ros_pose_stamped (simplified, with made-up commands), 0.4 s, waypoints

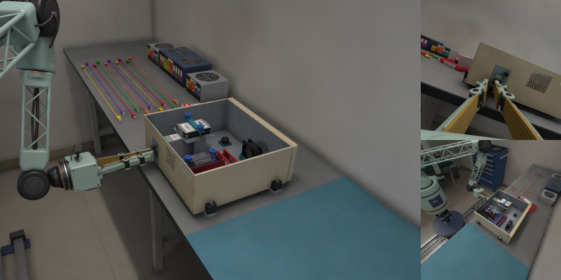R 604 389 844, 100 -1 0, -1 -97 24, 19. Base. Camera 282 -554 1512, 44 73 -52, 87 -49 5
pose: {position: {x: 0.6041, y: 0.3892, z: 0.8445}, orientation: {x: 0.703, y: 0.083, z: 0.700, w: 0.088}}
gripper: {position: 0.0187}
base: {forward: 0.0000, left: 0.0000, turn_left: 0.000}

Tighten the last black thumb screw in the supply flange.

pose: {position: {x: 0.6035, y: 0.3945, z: 0.8417}, orientation: {x: 0.647, y: 0.286, z: 0.646, w: 0.287}}
gripper: {position: 0.0087}
base: {forward: 0.0000, left: -0.0006, turn_left: -0.001}
